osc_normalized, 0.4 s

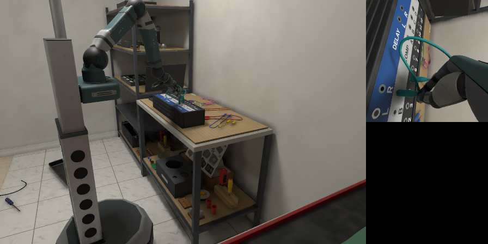R 582 111 950, 48 -34 -81, 65 75 7, 0, tips 15 41 125, 16 56 127, 6 45 63. Base. Camera -190 -1230 1339, 48 80 -35, 86 -51 0

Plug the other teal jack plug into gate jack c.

[-0.005, 0.009, 0.033, 0.000, 0.000, 0.000, 1.00, -0.043, -0.332, 0.177, -0.070, 0.331, 0.196, 0.000, -0.002, 0.054, 0.000, 0.000, 0.000]
